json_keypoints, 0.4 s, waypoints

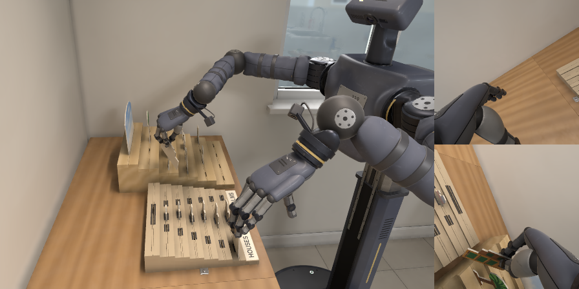R 627 -238 1037, 6 -39 -92, 99 16 -1, 0, tips 14 40 125, 25 51 126, 7 55 125, -10 43 56, -22 42 51. L 556 352 1163, 0 0 -100, -100 0 0, 96, tips 15 12 123, 21 -106 124, 4 -106 125, -13 -107 122, -28 -104 102. Base. Camera 807 781 1549, -30 -84 -45, -95 31 6
{"right": {"points": [619.8, -191.5, 1147.4, 616.8, -240.1, 1037.2, 636.6, -236.8, 1037.1], "thumb": [14.5, 40.0, 124.7], "index": [24.6, 50.8, 125.9], "middle": [6.6, 54.6, 125.0], "ring": [-9.9, 43.2, 55.8], "little": [-21.8, 41.7, 51.3]}, "left": {"points": [556.3, 352.3, 1282.7, 498.2, 352.3, 1162.8, 614.2, 352.3, 1162.7], "thumb": [15.1, 12.0, 123.1], "index": [21.1, -105.7, 124.2], "middle": [4.0, -106.2, 125.3], "ring": [-12.5, -106.9, 121.5], "little": [-28.1, -104.4, 102.2]}, "base": [0.0, 0.0, 0.000]}

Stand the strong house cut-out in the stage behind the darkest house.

{"right": {"points": [620.4, -191.2, 1261.7, 617.4, -239.9, 1151.5, 637.1, -236.6, 1151.4], "thumb": [18.5, 60.0, 116.7], "index": [21.4, 41.0, 122.2], "middle": [5.6, 46.7, 120.7], "ring": [-10.0, 43.5, 55.5], "little": [-21.1, 40.8, 52.1]}, "left": {"points": [556.7, 352.4, 1283.2, 498.6, 352.4, 1163.2, 614.6, 352.4, 1163.1]}, "base": [-0.1, 0.0, -0.001]}
